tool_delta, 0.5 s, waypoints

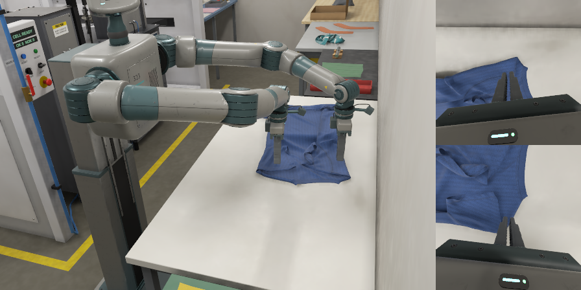R 168 788 1275, -1 100 -2, -19 -2 -98, 7. L 403 789 1271, 0 100 -1, -19 -1 -98, 8. Base. Camera 1687, -4 49 87, 100 7 0

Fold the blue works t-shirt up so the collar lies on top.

R505500545502501500501 L502498544501500500501 B500500500
